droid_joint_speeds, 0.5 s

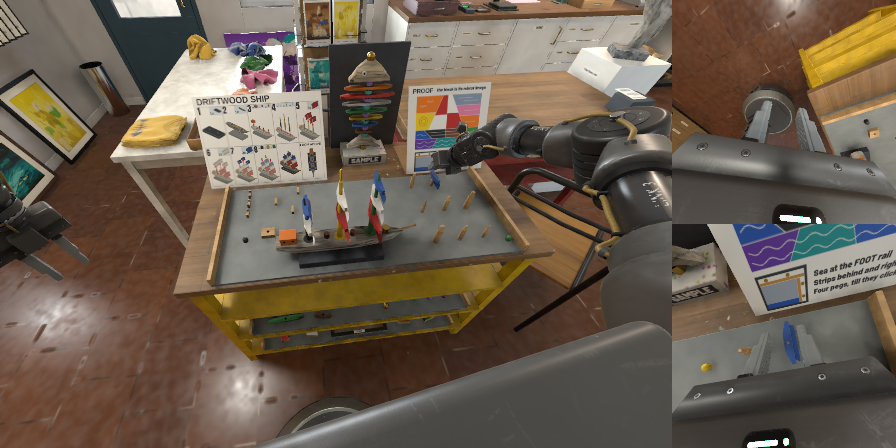R joints 88 47 -121 59 -25 -3 -62, 739 -537 897, 64 -8 -77, -13 -99 0, 35. L joints 113 47 -126 87 -74 24 -11, 526 423 1001, -11 -9 -99, 67 -74 -1, 35. Torso joints 763. Base. Camera 125 -20 1455, 62 -16 -76, -26 -97 0

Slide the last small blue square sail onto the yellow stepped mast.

[-0.08, -0.01, 0.01, -0.05, 0.07, 0.01, 0.00, 0.68, 0.00, 0.00, 0.00, 0.00, 0.00, 0.00, 0.00, 0.68, 0.000, 0.000, 0.000, 0.000]
